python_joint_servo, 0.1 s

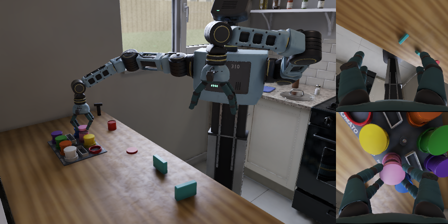R joints 69 100 -100 62 108 -65 20, 238 -725 87, 0 -1 -100, 47 -88 1, 36, tips 19 -25 130, 19 27 131, -19 28 131, -19 -26 130. L joints 118 13 -96 73 -64 98 -29, 485 18 378, 0 0 -100, 0 -100 0, 112, tips 19 66 131, 19 -66 131, -19 -66 131, -19 66 131. Torso joints 815. Base. Camera 1255 165 648, -87 -34 -35, -36 93 0
right.servo_j([1.212, 1.753, -1.740, 1.088, 1.877, -1.136, 0.344])
right.gripper.move(0.036)
right.move_thumb(0.019, -0.025, 0.130)
right.move_index(0.019, 0.027, 0.131)
right.move_middle(-0.019, 0.028, 0.131)
right.move_ring(-0.019, -0.026, 0.130)
left.servo_j([2.054, 0.224, -1.684, 1.279, -1.119, 1.703, -0.512])
left.gripper.move(0.112)
left.move_thumb(0.019, 0.066, 0.131)
left.move_index(0.019, -0.066, 0.131)
left.move_middle(-0.019, -0.066, 0.131)
left.move_ring(-0.019, 0.066, 0.131)
torso.move(0.815)
base.move(0.000, 0.000, 0.000)

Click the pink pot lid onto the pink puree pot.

right.servo_j([1.209, 1.742, -1.750, 1.081, 1.884, -1.125, 0.345])
right.gripper.move(0.021)
right.move_thumb(0.018, 0.006, 0.116)
right.move_index(0.021, -0.021, 0.101)
right.move_middle(-0.017, -0.020, 0.101)
right.move_ring(-0.018, 0.021, 0.100)
